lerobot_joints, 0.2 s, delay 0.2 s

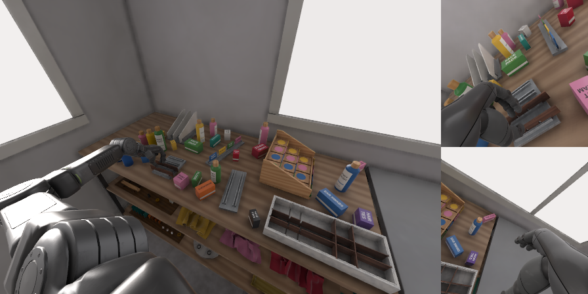R joints 109 33 -75 80 -106 91 -134, 571 -164 448, 0 0 -100, 100 0 0, 96, tips 15 -12 123, 21 106 124, 4 106 125, -13 107 122, -28 104 102. L joints -46 65 43 79 85 -40 -16, 311 705 82, 9 3 -100, -95 -29 -10, 18, tips 15 -30 125, 24 -63 125, 6 -63 125, -10 -40 66, -21 -39 60. Torso joints 334. Base. Head 42 36. Camera 63 61 641, 59 54 -60, 67 -74 -1
{"right_j1.pos": 108.7, "right_j2.pos": 32.7, "right_j3.pos": -75.5, "right_j4.pos": 80.4, "right_j5.pos": -106.4, "right_j6.pos": 90.9, "right_j7.pos": -134.4, "right_grip.pos": 100, "right_thumb_x.pos": 14.9, "right_thumb_y.pos": -12.0, "right_thumb_z.pos": 123.1, "right_index_x.pos": 21.1, "right_index_y.pos": 105.6, "right_index_z.pos": 124.2, "right_middle_x.pos": 3.9, "right_middle_y.pos": 106.3, "right_middle_z.pos": 125.3, "right_ring_x.pos": -12.5, "right_ring_y.pos": 106.7, "right_ring_z.pos": 121.6, "right_little_x.pos": -28.1, "right_little_y.pos": 104.4, "right_little_z.pos": 102.2, "left_j1.pos": -45.5, "left_j2.pos": 65.2, "left_j3.pos": 43.3, "left_j4.pos": 78.9, "left_j5.pos": 85.4, "left_j6.pos": -39.7, "left_j7.pos": -16.3, "left_grip.pos": 19, "left_thumb_x.pos": 14.6, "left_thumb_y.pos": -30.3, "left_thumb_z.pos": 124.6, "left_index_x.pos": 24.1, "left_index_y.pos": -63.1, "left_index_z.pos": 125.1, "left_middle_x.pos": 6.5, "left_middle_y.pos": -63.2, "left_middle_z.pos": 125.3, "left_ring_x.pos": -9.7, "left_ring_y.pos": -40.3, "left_ring_z.pos": 65.9, "left_little_x.pos": -21.4, "left_little_y.pos": -39.0, "left_little_z.pos": 59.6, "t1.pos": 334.5, "forward.pos": 0.0, "left.pos": 0.0, "turn_left.pos": 0.0, "pan.pos": 42.0, "tilt.pos": 36.1}

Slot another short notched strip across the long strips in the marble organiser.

{"right_j1.pos": 108.7, "right_j2.pos": 32.7, "right_j3.pos": -75.5, "right_j4.pos": 80.4, "right_j5.pos": -106.4, "right_j6.pos": 90.9, "right_j7.pos": -134.4, "right_grip.pos": 100, "right_thumb_x.pos": 14.9, "right_thumb_y.pos": -12.0, "right_thumb_z.pos": 123.1, "right_index_x.pos": 21.1, "right_index_y.pos": 105.6, "right_index_z.pos": 124.2, "right_middle_x.pos": 3.9, "right_middle_y.pos": 106.3, "right_middle_z.pos": 125.3, "right_ring_x.pos": -12.6, "right_ring_y.pos": 106.7, "right_ring_z.pos": 121.6, "right_little_x.pos": -28.2, "right_little_y.pos": 104.3, "right_little_z.pos": 102.2, "left_j1.pos": -45.2, "left_j2.pos": 65.2, "left_j3.pos": 42.4, "left_j4.pos": 78.6, "left_j5.pos": 85.0, "left_j6.pos": -39.0, "left_j7.pos": -15.8, "left_grip.pos": 19, "left_thumb_x.pos": 14.7, "left_thumb_y.pos": -30.3, "left_thumb_z.pos": 124.6, "left_index_x.pos": 24.1, "left_index_y.pos": -63.2, "left_index_z.pos": 125.1, "left_middle_x.pos": 6.5, "left_middle_y.pos": -63.2, "left_middle_z.pos": 125.3, "left_ring_x.pos": -9.7, "left_ring_y.pos": -40.3, "left_ring_z.pos": 65.6, "left_little_x.pos": -21.2, "left_little_y.pos": -39.0, "left_little_z.pos": 59.6, "t1.pos": 334.5, "forward.pos": 0.0, "left.pos": 0.2, "turn_left.pos": 0.0, "pan.pos": 41.9, "tilt.pos": 36.1}
